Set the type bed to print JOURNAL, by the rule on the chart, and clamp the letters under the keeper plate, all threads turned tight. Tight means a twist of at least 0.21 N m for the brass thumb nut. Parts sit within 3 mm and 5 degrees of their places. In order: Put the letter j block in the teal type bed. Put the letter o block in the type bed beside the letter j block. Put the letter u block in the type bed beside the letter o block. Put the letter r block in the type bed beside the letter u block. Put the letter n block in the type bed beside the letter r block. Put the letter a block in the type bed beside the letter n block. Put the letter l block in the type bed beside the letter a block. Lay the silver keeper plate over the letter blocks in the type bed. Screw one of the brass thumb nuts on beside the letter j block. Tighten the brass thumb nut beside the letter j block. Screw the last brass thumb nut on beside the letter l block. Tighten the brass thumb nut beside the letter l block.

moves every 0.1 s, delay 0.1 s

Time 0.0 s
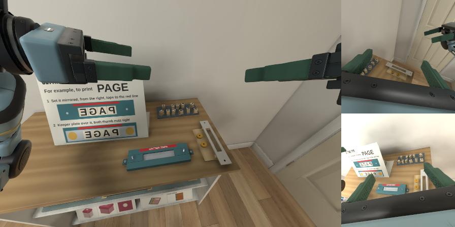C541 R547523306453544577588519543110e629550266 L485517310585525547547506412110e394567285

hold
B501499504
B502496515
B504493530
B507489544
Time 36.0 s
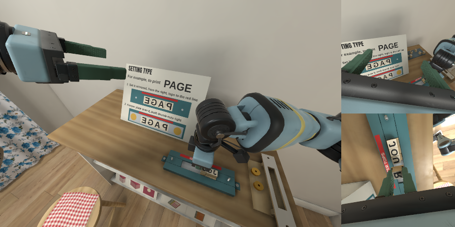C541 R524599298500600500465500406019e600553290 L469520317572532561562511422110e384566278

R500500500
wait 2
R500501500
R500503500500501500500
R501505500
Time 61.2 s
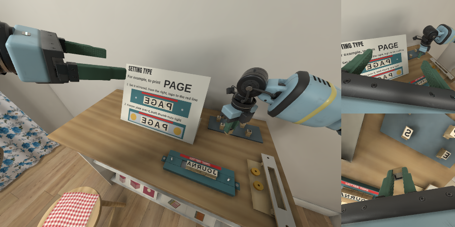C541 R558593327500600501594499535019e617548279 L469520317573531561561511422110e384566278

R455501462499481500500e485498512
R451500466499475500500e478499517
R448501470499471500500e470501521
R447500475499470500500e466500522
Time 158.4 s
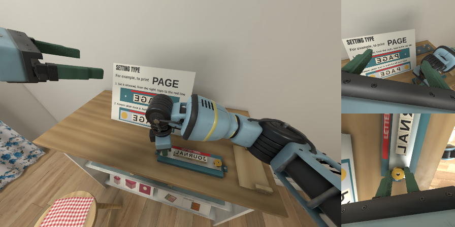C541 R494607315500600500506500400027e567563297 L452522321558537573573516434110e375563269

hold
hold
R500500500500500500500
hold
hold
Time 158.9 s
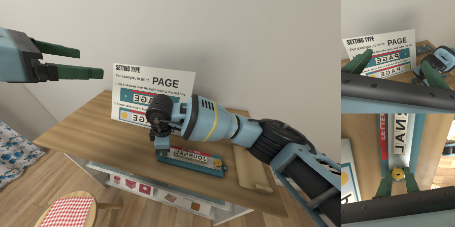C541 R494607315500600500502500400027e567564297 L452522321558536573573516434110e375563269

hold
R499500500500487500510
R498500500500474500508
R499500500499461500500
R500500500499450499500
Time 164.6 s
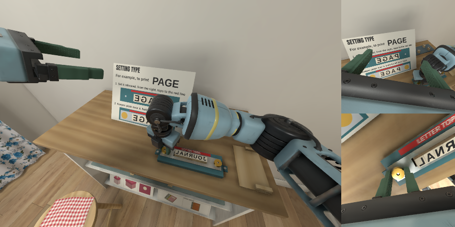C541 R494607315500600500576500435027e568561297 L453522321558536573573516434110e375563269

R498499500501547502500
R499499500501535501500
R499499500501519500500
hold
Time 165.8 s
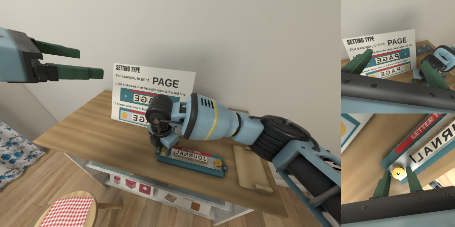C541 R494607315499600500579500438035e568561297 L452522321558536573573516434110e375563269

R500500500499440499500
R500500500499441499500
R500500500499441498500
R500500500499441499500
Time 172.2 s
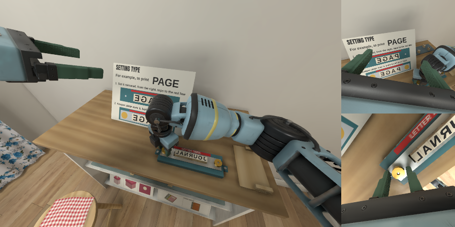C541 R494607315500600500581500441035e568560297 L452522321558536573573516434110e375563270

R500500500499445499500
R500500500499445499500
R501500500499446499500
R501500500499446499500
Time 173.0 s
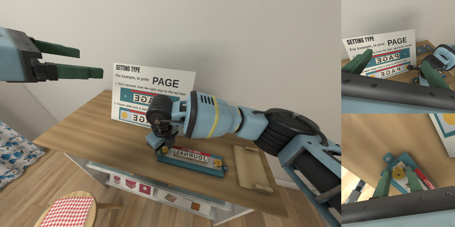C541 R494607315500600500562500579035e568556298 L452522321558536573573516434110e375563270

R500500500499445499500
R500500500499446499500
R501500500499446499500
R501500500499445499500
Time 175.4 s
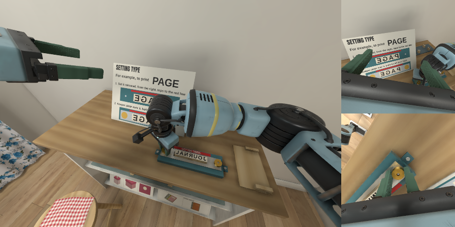C541 R494607315500600500451500587027e568553298 L453522321558536573573516434110e375563269

R500500500502560501500
R500500500502560502500
R500500500502559502500
R500500500502559501500
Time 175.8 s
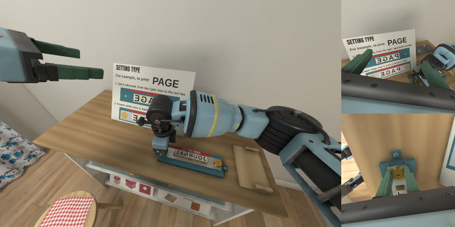C541 R494607315499600500526500597027e568554298 L452522321558537573573516434110e375563269

R499500500502560501500
R499500500502558501500
R499500500501554501500
R500500499501549501500
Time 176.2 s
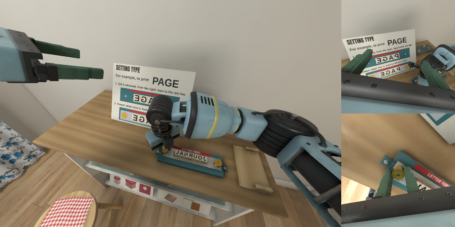C541 R494607315500600500590500544028e568557298 L452522321558537573573516434110e375563269

R499500499501544501490
R499500499501537501500
R499500500500531500500e499500500
R499500500500525500500
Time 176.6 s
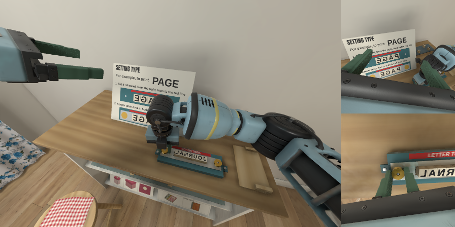C541 R494607315500600500598500481027e568559297 L452522321558537573573516434110e375563269

R499500500500519500500
R499500499500513501500
hold
hold
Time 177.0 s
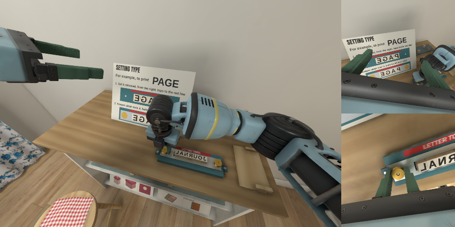C541 R494607315499600500593500463027e568559297 L452522321558537573573516434110e375563269

hold
R499500500501510500500
R499500500501519500500
R499500500500519500500
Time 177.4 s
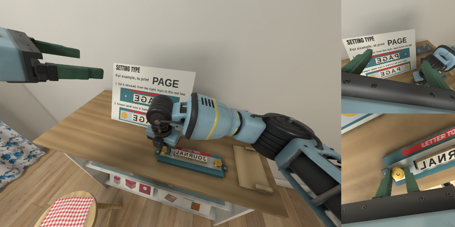C541 R494607315500600500589500454027e568559297 L452522321558536573573516434110e375563269

R499500500500515501500
R499500500500509501500
hold
R500500501500502500504
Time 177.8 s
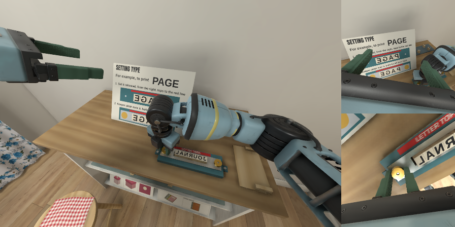C541 R494607315499600500580500439026e568560297 L452522321558536573573516434110e375563270

hold
hold
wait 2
R500500501500501500510
R500500501500501500508
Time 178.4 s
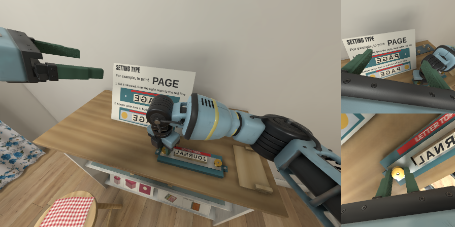C541 R494607315499600500579501439033e568560297 L452522321558536573573516434110e375563270

hold
hold
R500497500
R500491500
R501481500502500500500
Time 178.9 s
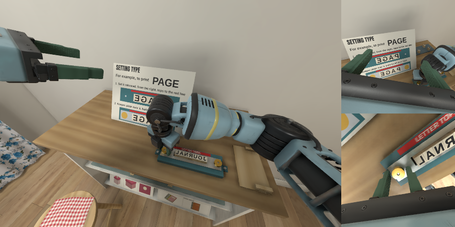C541 R494606315499600500579500438035e568560297 L452522321558537573573516434110e375563269

R503470501503501501500e506481502
R508460505508502504503e515472502
R515452510515504507500
R520451512519505510510
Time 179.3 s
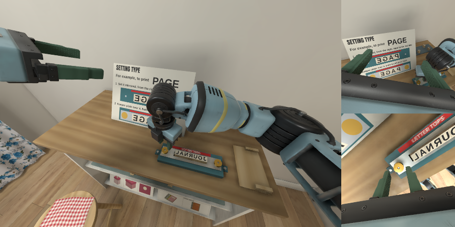C541 R496592317495599509577509437038e575549298 L452522321558536573573516434110e375563269

R522452513521506512500
R522455513521506512510
R521457512520505512500
R519461511518504511511
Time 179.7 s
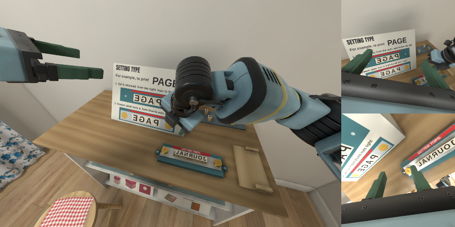C541 R506571322482590540567542438058e591543294 L452522321558536573573516434110e375563269

R517467510515504509500
R512475507511503507503
R507484505507501505500
R504491503504500503500
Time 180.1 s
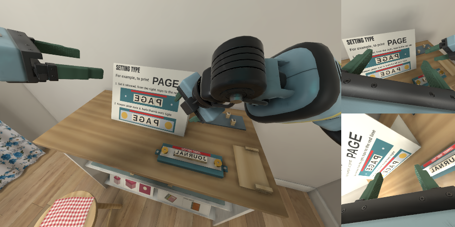C541 R512559326474578558558560445072e598541291 L452522321558536573573516434110e375563269

hold
hold
hold
hold
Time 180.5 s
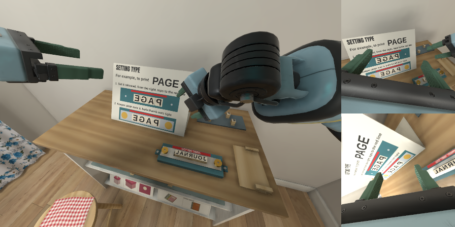C541 R513557327472575560556564447072e600542290 L452522321558536573573516434110e375563269

hold
hold
hold
hold
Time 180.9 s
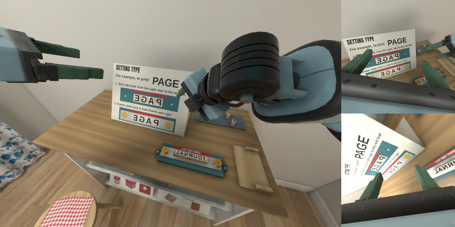C541 R513557326472575560556563447072e600542290 L452522321558536573573516434110e375563269

hold
hold
hold
hold
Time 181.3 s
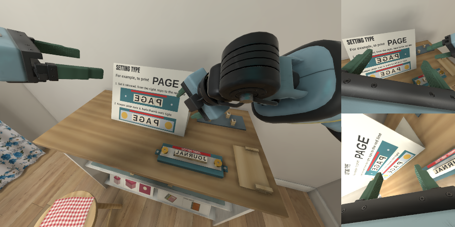C541 R513557327472575560556563447072e600542290 L452522321558536573573516434110e375563269

done
